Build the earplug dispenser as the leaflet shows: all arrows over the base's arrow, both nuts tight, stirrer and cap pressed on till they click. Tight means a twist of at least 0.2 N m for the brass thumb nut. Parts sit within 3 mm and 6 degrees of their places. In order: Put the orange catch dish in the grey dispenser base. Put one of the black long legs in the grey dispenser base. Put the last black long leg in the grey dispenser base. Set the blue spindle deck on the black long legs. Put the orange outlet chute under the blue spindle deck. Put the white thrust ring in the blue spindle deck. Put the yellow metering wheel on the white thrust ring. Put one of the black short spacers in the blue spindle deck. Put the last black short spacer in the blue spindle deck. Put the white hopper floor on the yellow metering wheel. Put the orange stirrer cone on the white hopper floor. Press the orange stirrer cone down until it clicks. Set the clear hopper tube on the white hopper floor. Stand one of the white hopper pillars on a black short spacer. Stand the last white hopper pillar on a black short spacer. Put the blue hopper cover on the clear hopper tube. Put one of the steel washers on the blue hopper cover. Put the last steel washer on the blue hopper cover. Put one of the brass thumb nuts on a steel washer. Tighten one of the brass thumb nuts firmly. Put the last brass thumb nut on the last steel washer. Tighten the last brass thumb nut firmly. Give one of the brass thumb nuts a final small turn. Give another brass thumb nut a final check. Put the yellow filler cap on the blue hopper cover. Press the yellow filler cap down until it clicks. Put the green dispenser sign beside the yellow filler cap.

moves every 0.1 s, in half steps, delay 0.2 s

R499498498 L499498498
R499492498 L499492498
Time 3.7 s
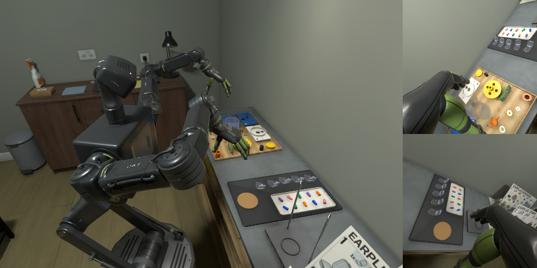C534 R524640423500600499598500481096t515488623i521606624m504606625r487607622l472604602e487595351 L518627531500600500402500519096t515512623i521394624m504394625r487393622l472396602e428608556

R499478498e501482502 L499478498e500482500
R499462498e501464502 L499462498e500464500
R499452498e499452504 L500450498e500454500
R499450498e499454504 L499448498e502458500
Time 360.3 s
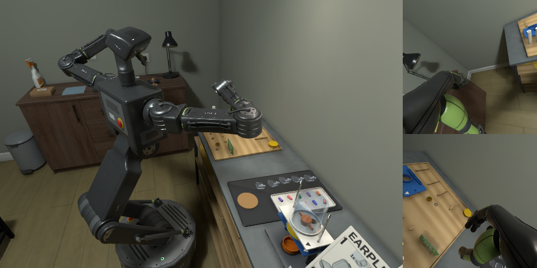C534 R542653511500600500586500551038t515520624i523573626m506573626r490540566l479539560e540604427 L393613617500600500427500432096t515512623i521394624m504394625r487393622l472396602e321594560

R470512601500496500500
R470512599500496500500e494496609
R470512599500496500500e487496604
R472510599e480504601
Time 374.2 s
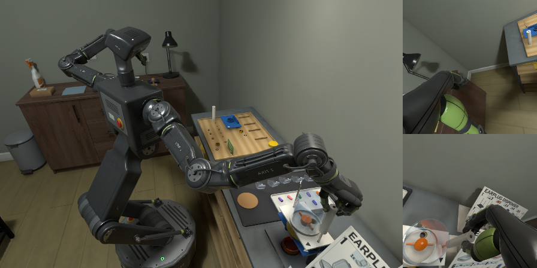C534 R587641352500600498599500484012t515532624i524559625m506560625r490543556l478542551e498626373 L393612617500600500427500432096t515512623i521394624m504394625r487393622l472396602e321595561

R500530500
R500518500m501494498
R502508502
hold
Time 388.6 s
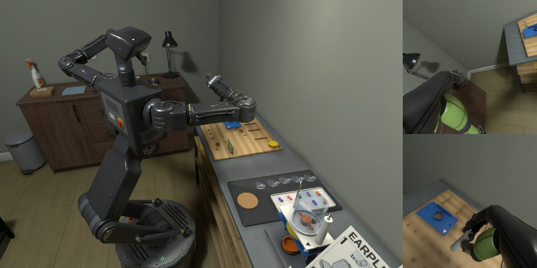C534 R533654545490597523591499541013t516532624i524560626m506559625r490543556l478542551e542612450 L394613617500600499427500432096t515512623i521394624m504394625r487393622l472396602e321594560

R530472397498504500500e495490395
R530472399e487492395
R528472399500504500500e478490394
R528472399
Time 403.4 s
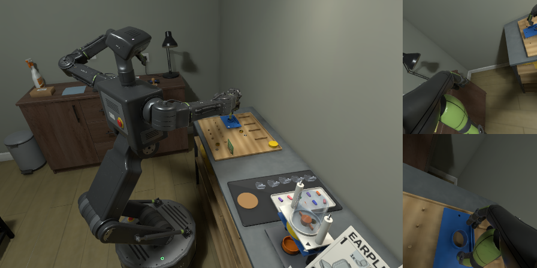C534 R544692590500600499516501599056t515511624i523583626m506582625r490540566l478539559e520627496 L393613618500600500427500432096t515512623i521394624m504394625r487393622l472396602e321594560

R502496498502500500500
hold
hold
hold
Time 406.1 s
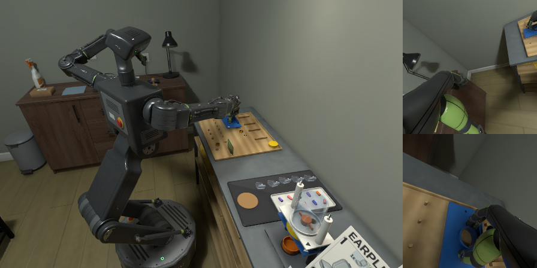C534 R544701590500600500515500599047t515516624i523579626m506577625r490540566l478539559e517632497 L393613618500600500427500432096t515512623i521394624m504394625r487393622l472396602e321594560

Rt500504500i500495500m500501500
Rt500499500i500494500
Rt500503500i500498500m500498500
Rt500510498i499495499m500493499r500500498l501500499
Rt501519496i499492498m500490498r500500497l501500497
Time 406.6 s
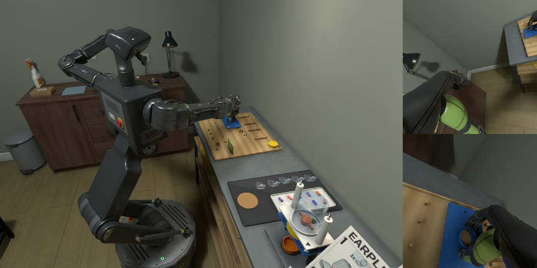C534 R544700590500600500515500599043t515518625i524574626m506577625r490540566l478539559e517632497 L393613618500600500427500432096t515512623i521394624m504394625r487393622l472396602e321594560

Rt502521495i499490498m500491497
Rt502521495i499489498m500490497r500500497
Rr500500497l501500498
Rl501500498
Rr500500497l500500498
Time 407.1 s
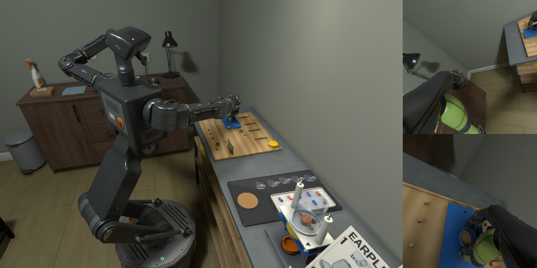C534 R544701589500600500515500599039t515520624i524574625m506574625r490540563l479540556e517632497 L393613617500600500427500432096t515512623i521394624m504394625r487393622l472396602e321594560

Rr500500497l500500498
hold
R500494498r500501497l500501498
R500490498
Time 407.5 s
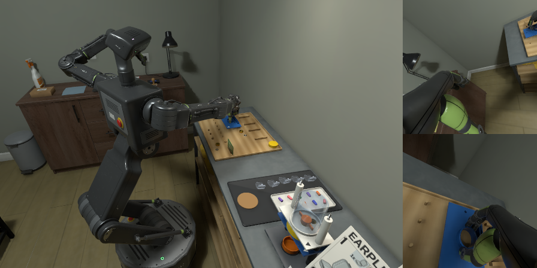C534 R544701589500600500515500599039t515520624i524574625m506574625r490540559l479540553e517632497 L393613618500600500427500432096t515512623i521394624m504394625r487393622l472396602e321594560

R502486498t501517497i499491499m500492498
R501484496t501514498i499492499m500493499r499501499l500501499
R499488496
Rr499501499l500501499
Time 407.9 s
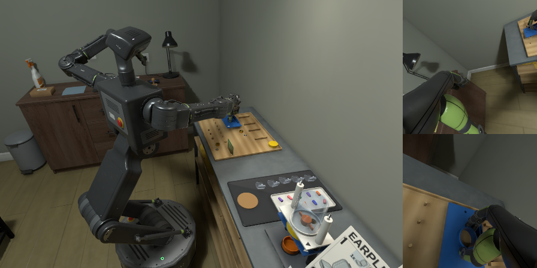C534 R544699589500600499515501599039t515520624i524574626m507574625r490541557l479541552e518631496 L394613618500600500427500432096t515512623i521394624m504394625r487393622l472396602e321594560

Rt502517496i499491498m499492497r500502499
Rt502519496i499490498m499491497
R500494498t502521495i499489498m500490497
R500484498m500491497
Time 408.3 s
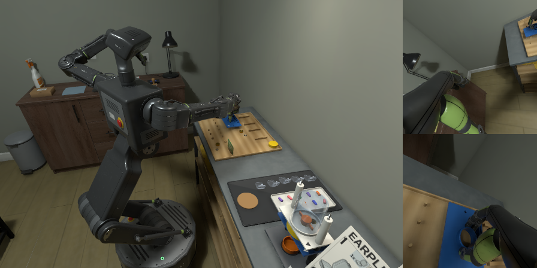C534 R544698589500600499515501599039t516520624i524574626m506573625r490543556l478542551e518631496 L393613618500600500427500432096t515512623i521394624m504394625r487393622l472396602e321594560

R501472496
R502458489
R502450479
R506450456e551458448
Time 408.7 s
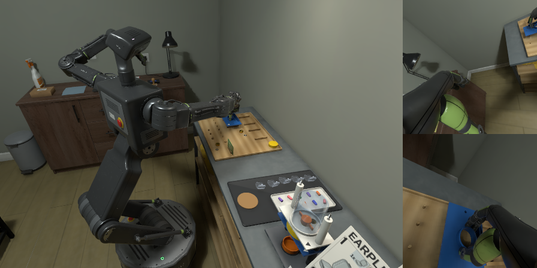C534 R544694589500600499515500599038t516520624i524574626m506573625r490543556l478542551e521628494 L393613618500600500427500432096t515512623i521394624m504394625r487393622l472396602e321594560

R508454431e562454427
R509462409e562458409
R509468397
R510472392
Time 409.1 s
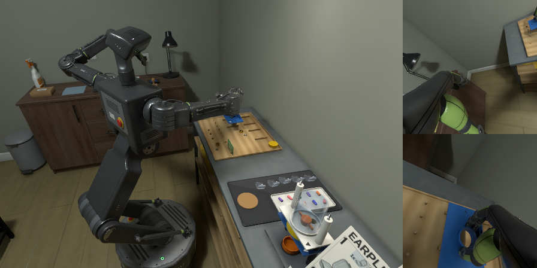C534 R546684573501600499516500599038t516520624i524574626m506573625r490543556l478542551e534619478 L394613617500600500427500432096t515512623i521394624m504394625r487393622l472396602e321594560

R510476392498502500500
R512476392
R512476392e519478393
R512476392500502502500e509482393
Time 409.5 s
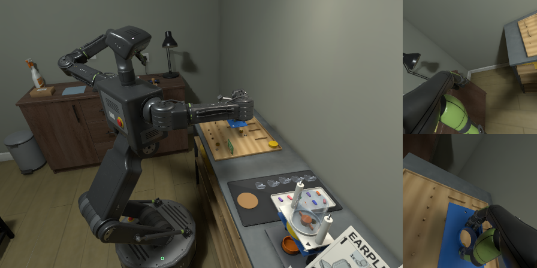C534 R549679550501600499517501599038t516520624i524574626m506573625r490543556l478542551e541614455 L393613618500600500427500432096t515512623i521394624m504394625r487393622l472396602e320594560

R510476390e501486394
R512476390e493484398
R512478392e487494397
R514478398e480498402 Le499492496
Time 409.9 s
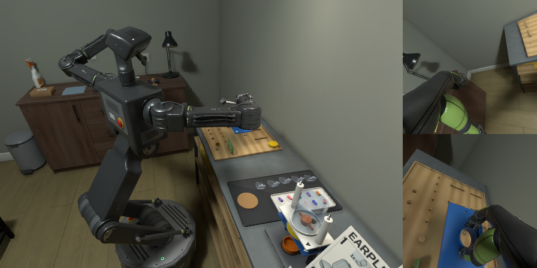C534 R551675530500600500518500598038t516520624i524574626m506573625r490543556l478542551e542610432 L394613617500600500427500432096t515512623i521394624m504394625r487393622l472396602e321595560

R512482402498502500500
R511490415
R508492431
R507504450
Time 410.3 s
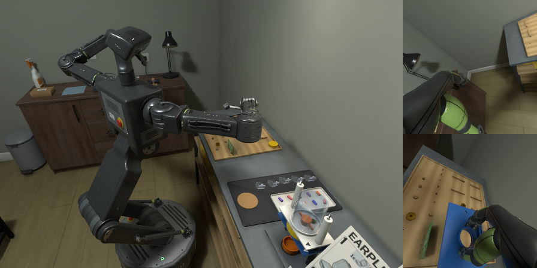C534 R553671510500600499519501598038t516520624i524574626m506573625r490543556l478542551e536610412 L394612617500600500427500432096t515512623i521394624m504394625r487393622l472396602e321594560

R504512469
R503508485
hold
hold
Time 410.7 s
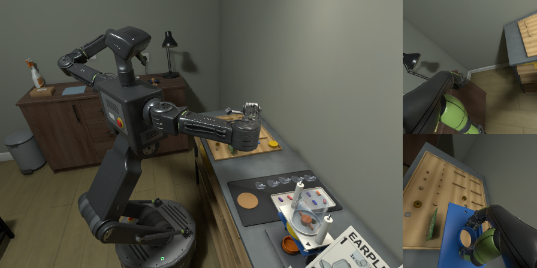C534 R554673502500600499519501598038t516520624i524574626m506573625r490543556l478542551e534611406 L393612617500600500427500432096t515512623i521394624m504394625r487393622l472396602e321594560

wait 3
R500500500
R500500502
hold
hold
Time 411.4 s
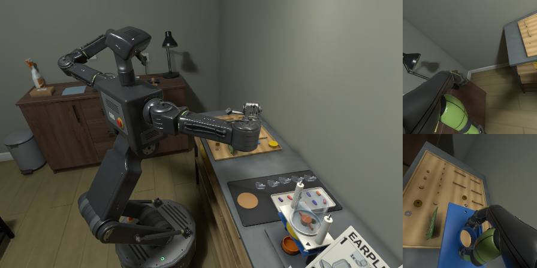C534 R554673502500600499519501598038t516520624i524574626m506573625r490543556l478542551e534611406 L394612617500600500427500432096t515512623i521394624m504394625r487393622l472396602e321594560

hold
B498496503
B492485512
B485472523
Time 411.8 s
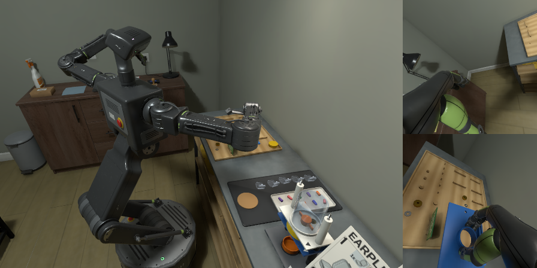C534 R554673503500600498518501598038t516520624i524574626m506573625r490543556l478542551e534611406 L393613617500600499427500431096t515512623i521394624m504394625r487393622l472396602e321594559

B481465529
B482466527
B487476518
hold
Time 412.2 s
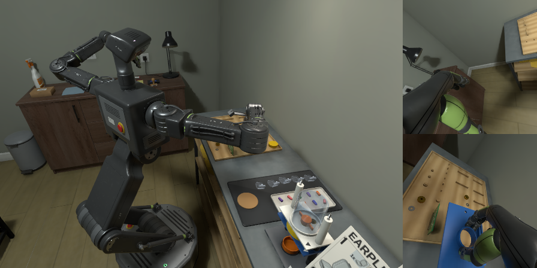C534 R556673497500600499511501599038t516520624i524574626m506573625r490543556l478542551e543611400 L387611598500600500432500426096t515512623i521394624m504394625r487393622l472396602e318593537

hold
hold
hold
hold
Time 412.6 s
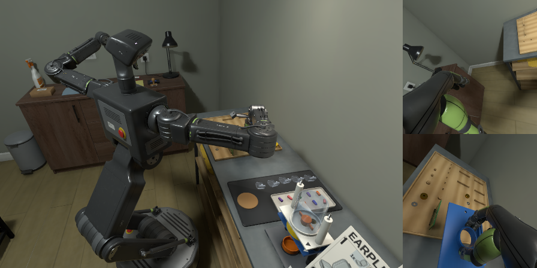C534 R556673498500600498510502600038t516520624i524574626m506573625r490543556l478542551e545611400 L386613598501600499433500425096t515512623i521394624m504394625r487393622l472396602e319594533

hold
hold
Rt500520495
hold
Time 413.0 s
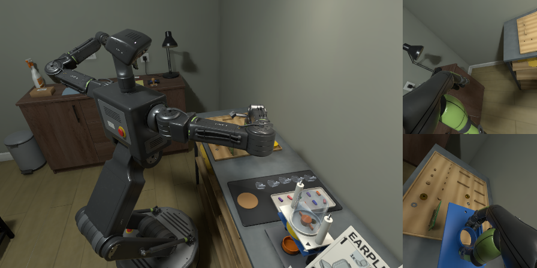C534 R556673496500600499510501600038t516520624i524574626m506573625r490543556l478542551e544611399 L386612596500600500433500426096t515512623i521394624m504394625r487393622l472396602e318594533

hold
R500486500
R502474498
R502458496
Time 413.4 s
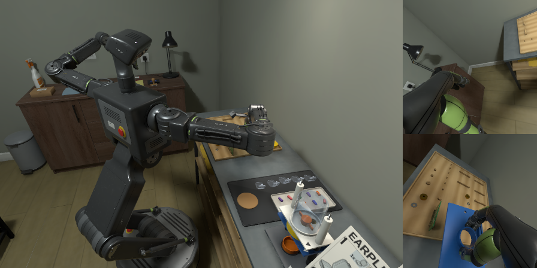C534 R556672497500600499510501600038t514520624i524573626m506574625r490543556l478542551e544611399 L386613597500600500433500426096t515512623i521394624m504394625r487393622l472396602e318594533

R502444496
R503428488
R506418475t503520495
R509418451
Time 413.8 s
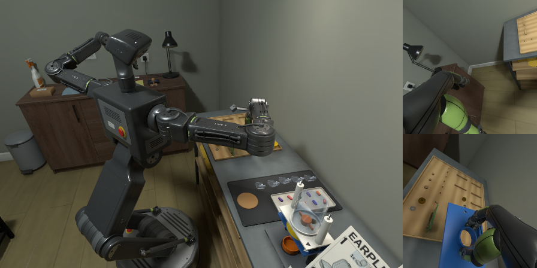C534 R557661496500600499510501600038t514520624i524573626m506574625r490543556l478542551e544609398 L386612597500600500433500426096t515512623i521394624m504394625r487393622l472396602e318594533

R513428428
R518446410500502500500
R521462400
R522474395
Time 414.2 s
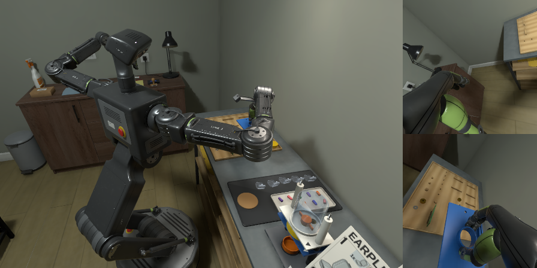C534 R559646482501600499510501599038t515520624i524574626m506573625r490543556l478542551e538609387 L386613597500600500433500426096t515512623i521394624m504394625r487393622l472396602e318594533

R522478395
R522480393498502500500
R522480395e451524454
R522480395500502500500e456524460
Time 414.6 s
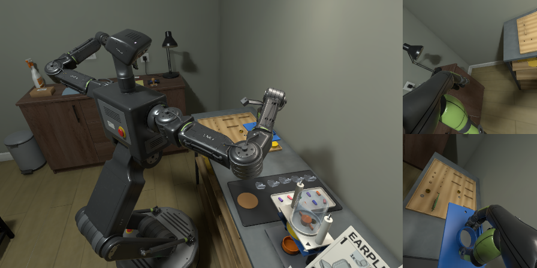C534 R564640456501600499512501599038t515520624i524574626m506573625r490543556l478542551e527612373 L386612597500600500433500426096t515512623i521394624m504394625r487393622l472396602e318594533

R522480395e459524466
R522480395e465518473
R522480395e472516481
R522480395498502500500e479514486
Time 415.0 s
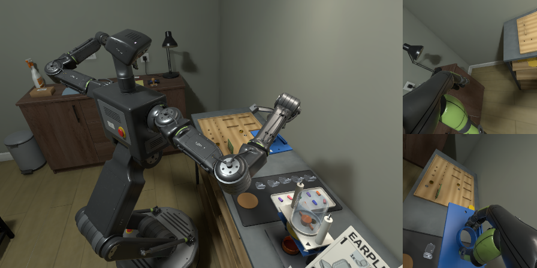C534 R568636436501600500512500599038t515520624i524574626m506573625r490543556l478542551e518617365 L386612597500600500433500426096t515512623i521394624m504394625r487393622l472396602e319594533

R522480397
R522480397498502500500
R522478397
R522480397
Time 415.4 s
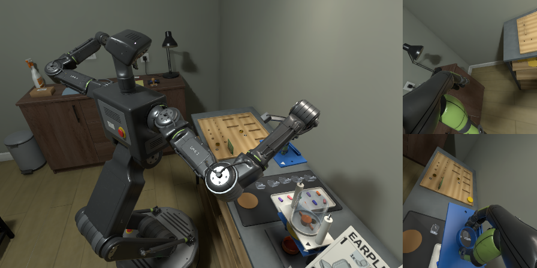C534 R573632413501600500513500599038t515520624i524574626m506573625r490543556l478542551e513620362 L386612597500600500433500426096t515512623i521394624m504394625r487393622l472396602e319594533

R522480397498502500500
R524480397e506472501
R525482399e504456500
R523490405e508454501
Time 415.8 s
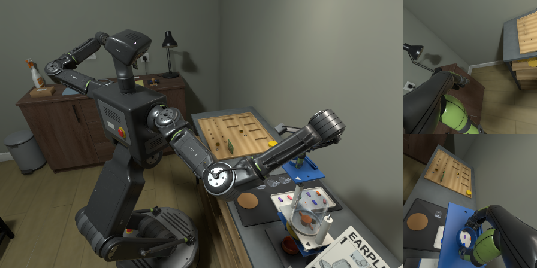C534 R578627388501600501515499599038t516520624i524574626m506573625r490543556l478542551e513617362 L386612597500600500433500426096t515512623i521394624m504394625r487393622l472396602e318594533

R520500416e509458505 Le500496496
R518514436498502498500e504466504
R514528456
R508528477
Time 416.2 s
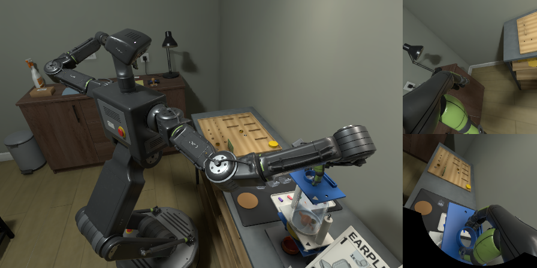C534 R581628372501600501515499599038t516520624i524574626m506573625r490543556l478542551e515608363 L386612596500600500433500426096t515512623i521394624m504394625r487393622l472396602e318593533

R506524495
R502514502
R500504504498500500500
hold
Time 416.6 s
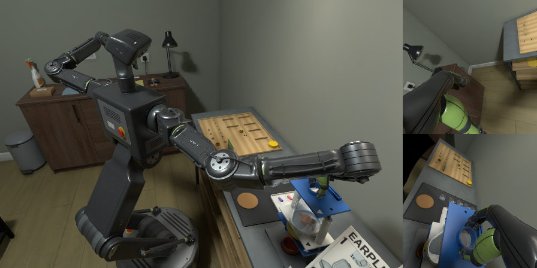C534 R582634368502600500515500599038t516520624i524574626m506573625r490543556l478542551e514609363 L386612597500600500433500426096t515512623i521394624m504394625r487393622l472396602e319593533

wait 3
R500496504
R501496506
hold
hold
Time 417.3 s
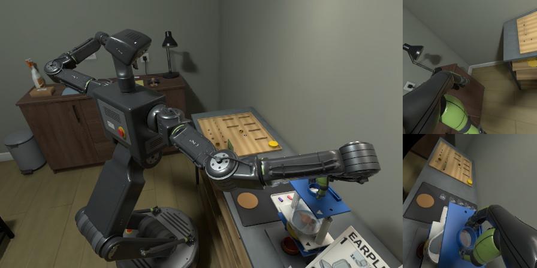C534 R582634369502600499515500599038t516520624i524574626m506573625r490543556l478542551e514609363 L386612597500600500433500426096t515512623i521394624m504394625r487393622l472396602e318593533

hold
R502504502500498504500t500520495i498489497m501491498
R502510500501498506500
hold
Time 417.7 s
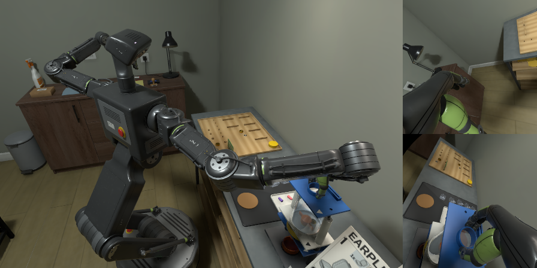C534 R582634369500600500515500599038t515520624i524574626m506573625r490543556l478542551e515609363 L386612596500600500433500426096t515512623i521394624m504394625r487393622l472396602e318593533

R500500502
hold
hold
R500496502500504496500t503520495i499489498
R500496502499508494500
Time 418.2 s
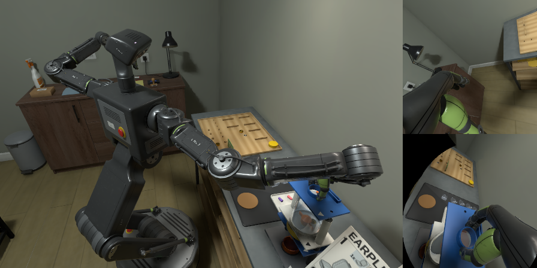C534 R582636368499600500514500599038t514520624i523573625m507574625r490543556l478542551e516609364 L386612596500600500433500426096t515512623i521394624m504394625r487393622l472396602e318593533

hold
hold
hold
hold
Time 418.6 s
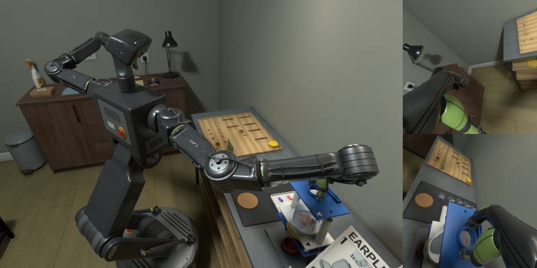C534 R582635368501600500518500598038t515520624i524574625m507574625r490543556l478542551e513609362 L386612596500600500433500426096t515512623i521394624m504394625r487393622l472396602e318593533

R500498504500498500500
R500498504500496498500
hold
hold
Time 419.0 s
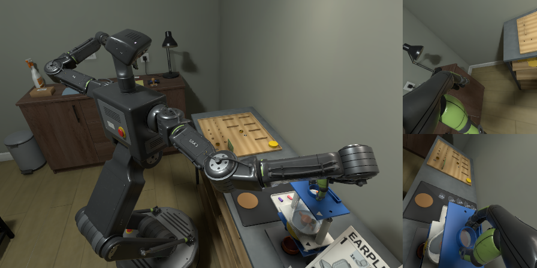C534 R582636369502600500516500599038t515520624i524574625m507574625r490543556l478542551e514609362 L386612597500600500433500426096t515512623i521394624m504394625r487393622l472396602e319593533

hold
R500498502
hold
R500500502
R500504502
R498504502
R498504502
